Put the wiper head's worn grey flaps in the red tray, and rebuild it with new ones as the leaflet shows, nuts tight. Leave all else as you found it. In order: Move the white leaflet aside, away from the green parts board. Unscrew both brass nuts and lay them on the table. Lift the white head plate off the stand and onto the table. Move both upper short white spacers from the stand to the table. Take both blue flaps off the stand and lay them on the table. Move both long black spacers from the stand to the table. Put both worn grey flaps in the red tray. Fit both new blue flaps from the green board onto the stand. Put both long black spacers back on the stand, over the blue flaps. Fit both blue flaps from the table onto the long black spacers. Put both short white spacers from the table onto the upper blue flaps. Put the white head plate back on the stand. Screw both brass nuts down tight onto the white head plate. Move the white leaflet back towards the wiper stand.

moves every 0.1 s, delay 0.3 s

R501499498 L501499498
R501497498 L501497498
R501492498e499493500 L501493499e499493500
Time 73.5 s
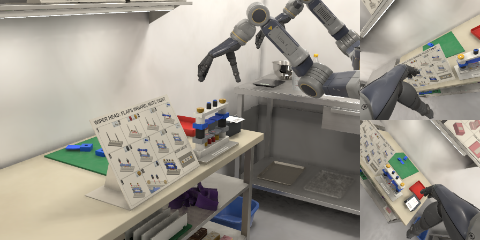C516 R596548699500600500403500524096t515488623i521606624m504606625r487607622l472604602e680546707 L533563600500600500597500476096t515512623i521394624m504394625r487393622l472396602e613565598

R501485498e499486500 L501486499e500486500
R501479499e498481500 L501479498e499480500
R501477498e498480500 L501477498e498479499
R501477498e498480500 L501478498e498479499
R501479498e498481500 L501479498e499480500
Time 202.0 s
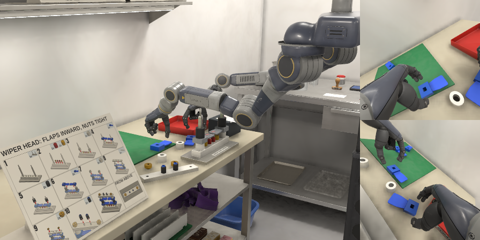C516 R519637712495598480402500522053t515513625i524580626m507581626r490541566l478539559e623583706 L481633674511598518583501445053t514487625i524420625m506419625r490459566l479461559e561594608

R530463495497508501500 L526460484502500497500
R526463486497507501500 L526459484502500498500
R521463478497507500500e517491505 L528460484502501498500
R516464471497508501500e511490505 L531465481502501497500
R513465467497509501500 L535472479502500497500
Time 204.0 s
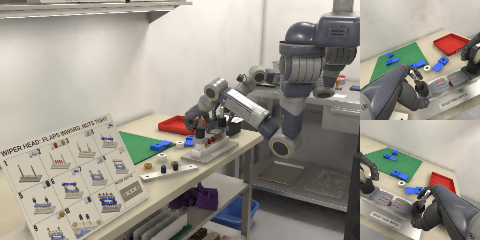C516 R546624692481594471417500556053t515513625i524580626m507581626r490541566l478539560e655591704 L520624654519594528583500445052t515487625i524420625m506419625r490459567l479461560e589614588

hold
R501499498
L501499499
R501499499
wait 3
Rt500505500i500495500m500494500 Lt500495500i500505500m500505500
hold
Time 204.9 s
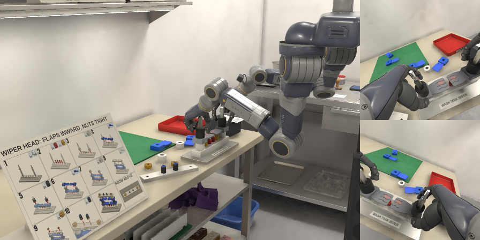C516 R546624692481594471417500556053t515513625i524580626m507581626r490541566l478539560e655591703 L520624654519594528583500445052t515487625i524420625m506419625r490459567l479461560e589614588

Ri500495500m500494500 Lt500495500i500505500
Rt500504500i500494500m500494500 Lt500495500i500505500m500504500
Rt500504500i500494500m500494500 Lt500496500i500505500m500504500
Rt500504500i500494500m500494500 Lt500496500i500505500m500504500
Rt500504500i500494500m500494500 Lt500495500i500505500m500504500
Rt500505500i500499500m500499500 Lt500495500i500505500m500504500
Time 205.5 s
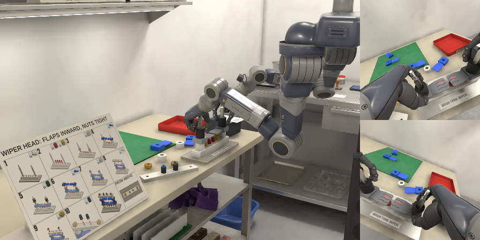C516 R546624692481594471417500556039t515519625i524573626m507572626r490541566l478539560e655591704 L520624654519594528583500445039t515481625i524427625m506426625r490459567l479461560e589614588

Rt500505500m500500499 L501499498t500495500i500505500m500504501
Rt500501500i499497500m500497499 Lt500499499i500501499m501500500
Rt500505499i499494499m500494498r500500499l501500499 Lt500494498i500503499m500501499r500500499l500500499
Rt501508498i499491498m499491498r500500497l501500497 Lt500490498i499505499m500504498r500500497l500500498
Rt501511497m499491497 Lt501488497i499507498m500506498l501500497
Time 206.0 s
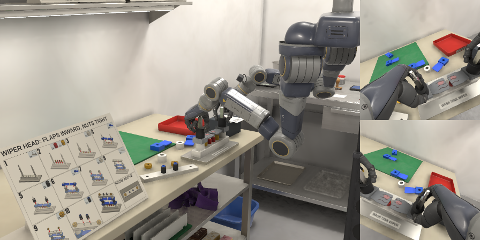C516 R546624692481594472417500556032t515524625i524570626m507570626r490541566l478539560e655591704 L520624654519594528583500445031t515477625i524432626m506430625r490459567l479461560e589614588

Rr500500497 Lr500500497
R501489498m500493498r500500497l501501497 L501490498r500500497l501499497
R501470498e494485511 L501475498t501489498i499506499r500500497
R501457498r500500497e491478516 L501463498r500500497l500500498
R502454498r500501497l500500498e489476516 L501460498r500500497l500500498
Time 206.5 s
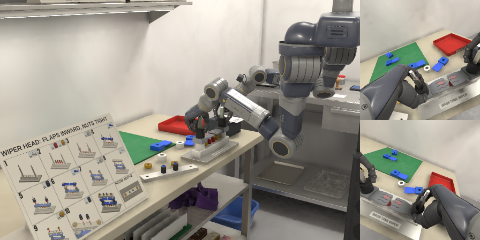C516 R546624692481594472417500556029t515524624i524568626m506568625r490541563l479539557e655591704 L520624654519594528583500445029t516475624i524432625m506430625r490460563l479461557e589614588

R501454498e489476514 L501461499
R501453498t500510498r500501497l500500498e488475513 L500460498i499507498r500499497l500499498
R495458500e484476512 L500460498
R484467506e477477510 L500461498
R472482512t500512498m500494498r500501498l500501499e473483506 L495473492i499506499r499499498l500499499
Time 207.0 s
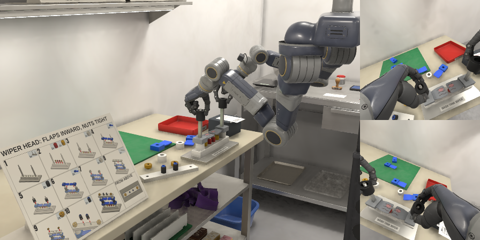C516 R546601692481594472417500556029t515524624i524568626m506568626r490541559l479540553e651580711 L520604654519594528583500445029t516475624i524432625m506430625r491460559l479460553e586608599

R463500517e470492501 L485494482
R459515518e471500497 L482515479
R462526517e474506494 L486530481
R468534515e478510492 L490538485
R472538514e480512491 L493541487
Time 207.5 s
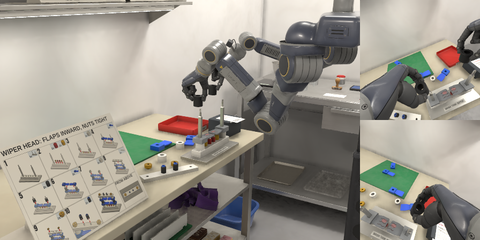C516 R532592699481594471417501556029t514524625i524567625m506567626r490542556l478541551e638570715 L516593649519594528583500445029t516475624i524433626m506431625r490458556l478459552e580600608

R474540513e479512490 L493541489
R474542513e478512488 L492541489
R473542513e476510487 L492541489
R473542512 L492542489
R475541511 L493541490
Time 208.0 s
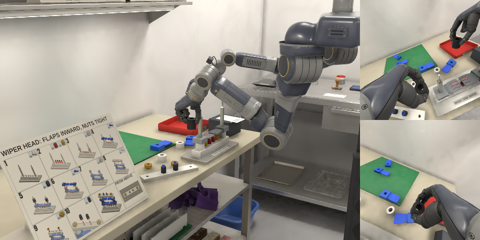C516 R515611707481594471417501555029t514524625i524567625m506567626r490542556l478541551e626575711 L511614642519594528583500445029t516475624i524433626m506431625r490458556l478459551e582610596

R477541511 L495538491
R483539509 L497533494
R491536505 L499528497
R498530502 L501522499
R501523500 L501517499
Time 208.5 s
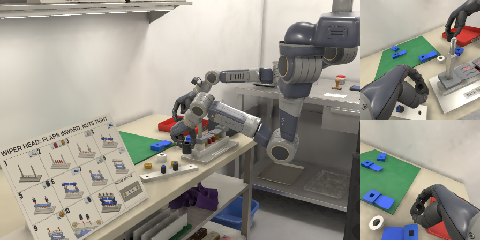C516 R500634714481594471417501555029t514524625i524567625m506567626r490542556l478541551e611579702 L507637637519594528583500445029t516475624i524433626m506431625r490458556l478459551e586616584

R502515499 L501511499
Rt502512497r500501500l500501500
L501500499
R501499499
hold
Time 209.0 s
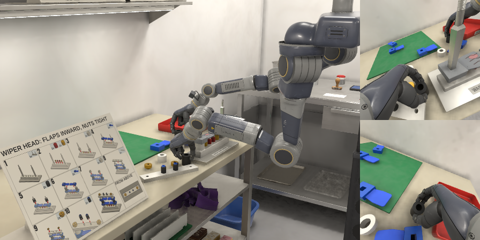C516 R499646715481594471417500556029t514524625i524567625m506567626r490542556l478541551e605583695 L506647637519594529583500445029t516475624i524433626m506431625r490458556l478459551e587618578

hold
Rt500506499i499497499m500497499 Lt501494499i500503499m500503499
Rt499500500i500500501m500499500 Lt500499500i500501500m500501500
Rt500499500i500502500m500502500 Lt500502500i500498500m500498500
Rt500498500i500503500m500503500 Lt500503500i500497500m500497500
Rt500497500i500504500m500504500 Lt500503500i500496500m500496500
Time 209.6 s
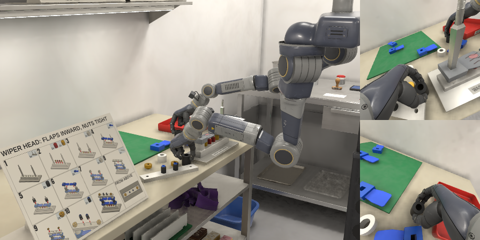C516 R499647715481594472417500556029t515523624i524567625m506567626r490543556l478542551e605583695 L506647637519594528583500445029t516475624i524433626m506430625r490458556l478459551e587618578

Rt500492500i500508500m500509500r500499502l500499501 Lt500507500i500491500m500492500r500501502l500501502
Rt500491500i500511500m500511500r500500504l501498505 Lt500509500i500489500m500491500l500501504
Rr500498506l500499503 Lr500501506l500501503
Rr500499503l501498505 Lr500501504l501502503
Rr500497504l501499504 Ll501502503
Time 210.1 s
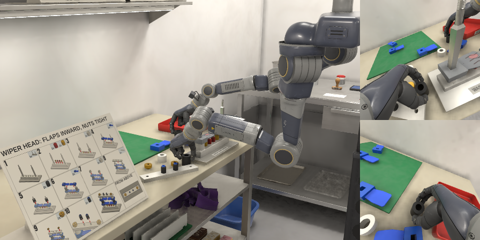C516 R499647715481594472417500556036t515520624i524571626m506571626r490543556l478542551e605583695 L506647637519594528583500445036t516479625i524429626m507427625r490458556l478459551e587618578

Rr500498503l501499504 Lr500500502l501501503
Rr500499503l500500502 Lr500500502
Rr500500502l500500501 Lr500500502
Lr500500502l500500502
R501497499r500501501 L501498499r500500502
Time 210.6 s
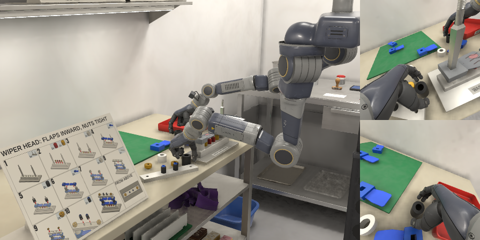C516 R499647715481594472417500556055t515512624i524581626m506581626r490540563l479539558e605583695 L506647637519594528583500445053t516487625i524419626m507419625r490460562l479462557e587618578

R501495499 L501495499r500500502
R503484498e505493508 L501487500e499496510
R507468496 L502474501
R514458494 L505464504
R523458489 L509462508501500500500
R528458486499500500500 L511462511
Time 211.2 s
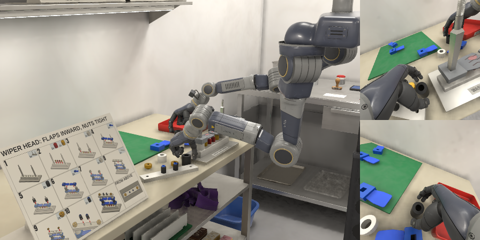C516 R499644715481594472417500556055t515512624i524581626m506581626r490540566l479539559e606582697 L506644637519594528583500445054t516488625i524419626m507419625r490460566l478462560e587618580

R530459485e529493517 L512462513501501499500
R530460485499499500500e526491515 L512462513
R529460485e524491512 L511462513
R529460485499499500500e521491510 L512462513501500499500
R530460484e521491509 L512462512
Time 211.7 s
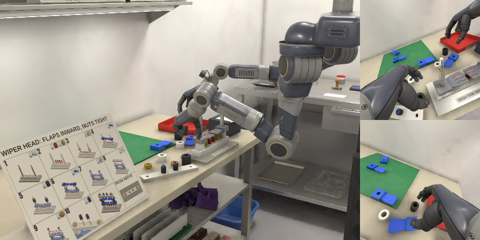C516 R511621709480594472417499556055t515512624i524581626m506581626r490541566l479539559e622579707 L511624642519594530583501444054t516488625i524419626m507419625r490460566l478462560e585614588

R534464483499500500500e522493507 L512464512
R538470481498500500500e525496505 L512465512501500500500
R540480479e528501502 L510481510
R541492478e531506499 L506507505
R533508482 L502526501
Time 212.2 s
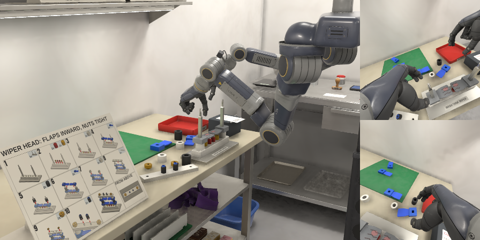C516 R527600701479593471417499556055t515512624i524581626m506581626r490541566l479539559e636575713 L517603650520593531583500444054t516488625i524419626m507419625r490460566l478462560e583607601

R518524489 L500531499
R506535495 L499531499e509511483
R501538498 L499531499
R500538499500499500500 L501531499
R501538499e507517488 L501531498
